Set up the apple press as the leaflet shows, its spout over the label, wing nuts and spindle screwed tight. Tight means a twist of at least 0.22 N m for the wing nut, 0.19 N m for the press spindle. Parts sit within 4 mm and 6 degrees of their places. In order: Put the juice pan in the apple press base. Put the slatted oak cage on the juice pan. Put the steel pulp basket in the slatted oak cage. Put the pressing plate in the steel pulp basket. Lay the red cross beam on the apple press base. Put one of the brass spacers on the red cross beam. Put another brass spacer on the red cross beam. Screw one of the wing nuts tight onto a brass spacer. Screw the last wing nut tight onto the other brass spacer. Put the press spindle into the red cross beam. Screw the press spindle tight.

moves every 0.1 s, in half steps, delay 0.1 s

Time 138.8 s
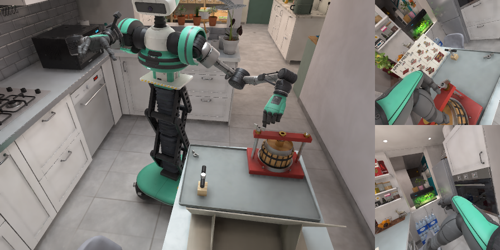C536 R415575469534544417419468450096t515488623i521606624m504606625r487607622l472604602e350593562 L589646450499600497553503585039t513502625i516441625m507455563r490457556l478458551e572631538

L451502494501486498500e493514521
L451500513498486499500
L463500534498486499500
L480498546500486500500
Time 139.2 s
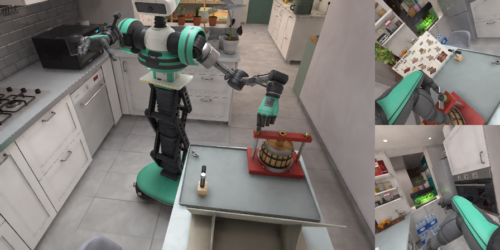C536 R415575468534544417419468450096t515488623i521606624m504606625r487607622l472604602e350593562 L579646451500600497543503590041t513502625i515437626m507455563r490457556l478458551e570635543

L501500547502486501500
L522500541500488500500
L537500527500488500500
L546500509502486501500
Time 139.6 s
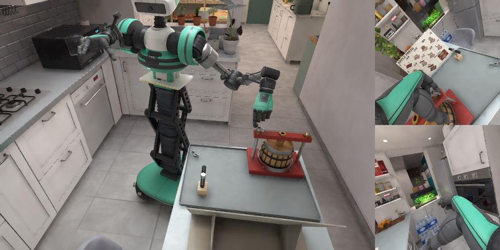C536 R414575469534544417419468450096t515488623i521606624m504606625r487607622l472604602e350593562 L582646459501600497534503594042t513502625i515435626m507455563r490457556l478458551e567638550

L542500487502486501500
L534500469500486500500
L515502456500486500500
L495504452500486500500
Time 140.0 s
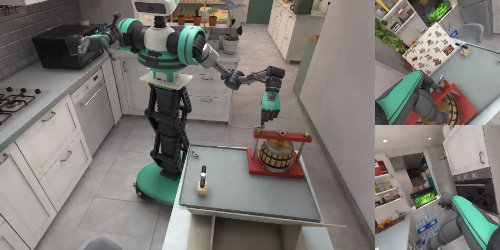C536 R414575469534544417419468450096t515488623i521606624m504606625r487607622l472604602e350593562 L589646454500600497524503597039t513502625i516441625m507455563r490457556l478458551e569636546

L474504459500486500500
L459504471500486500500
L451502494500486500500
L451500515498486499500
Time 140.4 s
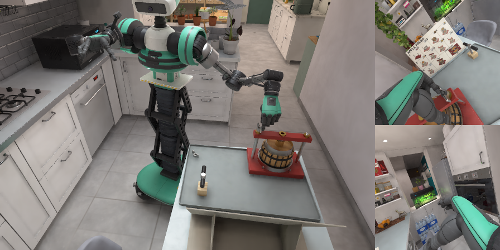C536 R415575468534544417419468450096t515488623i521606624m504606625r487607622l472604602e350593562 L582647449501600498514502599040t513502625i515439626m507455563r490457556l478458551e568637544

L463498534500486500500
L480498546500488500500
L503498547500488500500
L522500541500486500500
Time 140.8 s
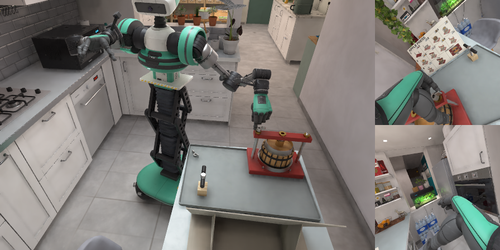C536 R414575468534544417419468450096t515488623i521606624m504606625r487607622l472604602e350593562 L577647455502600497505503600042t513502625i515435626m507455563r490457556l478458551e564641552

L538502524502486501500
L547502505502486501500e508490503
L544500483500486500500
L533500465500486500500
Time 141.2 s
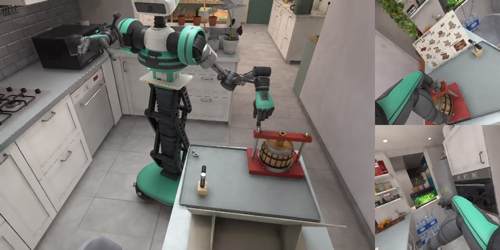C536 R414575469534544417419468450096t515488623i521606624m504606625r487607622l472604602e350593562 L585646459502600497495503600040t513502625i516439626m507455563r490457556l478458551e565640553

L513502454500486500500
L493502451501486498500
L471504461501486498500
L456502475500486500500
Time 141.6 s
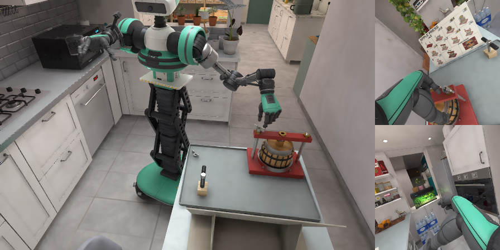C536 R415575469534544417419468450096t515488623i521606624m504606625r487607622l472604602e350593562 L586647451502600498485502599039t513502625i516441625m507455563r490457556l478458551e567639547

L450500498500486500500
L452500518500488500500
L465500535500488500500
L483498545500486500500
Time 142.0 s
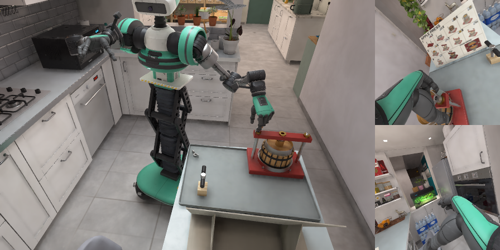C536 R414575468534544417419468450096t515488623i521606624m504606625r487607622l472604602e350593562 L576647452503600498474503597042t513502625i515436626m507455563r490457556l478458551e564641549

L506498546500486500500
L525500540502486501500
L541500522502486501500
L546500501500486500500
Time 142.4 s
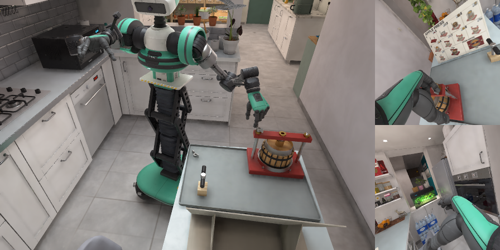C536 R414575469534544417419468450096t515488623i521606624m504606625r487607622l472604602e350593562 L579647459503600498465502594041t513502625i515437626m507455563r490457556l478458551e562643554

L543502479500486500500e515488482
L531504464500486500500
L511504455501486498500
L491502453500486500500
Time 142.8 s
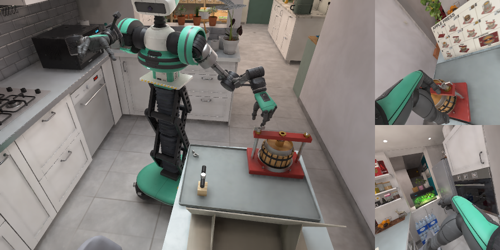C536 R414575469534544417419468450096t515488623i521606624m504606625r487607622l472604602e350593562 L586647454503600498455503589039t513502625i516441625m507455563r490457556l478458551e565641549

L471502461500486500500
L456502475500486500500
L450502498500488500500
L452502518500488500500
